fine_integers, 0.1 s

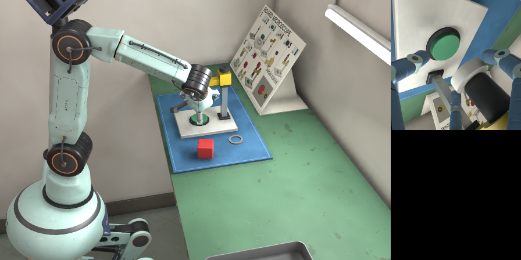R 422 63 94, 17 63 -76, 19 74 65, 81, tips 0 -49 146, 43 23 146, -41 24 146. Base. Camera 160 -1113 852, 16 80 -58, 97 -22 -3
42189,6260,9423,3589,28385,10473,8077,0,-4865,14627,4271,2331,14645,-4144,2393,14626,0,0,0

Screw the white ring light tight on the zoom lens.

41319,6569,9423,8389,26275,9673,8388,0,-4978,14623,4298,2489,14664,-4320,2495,14595,-7,3,1
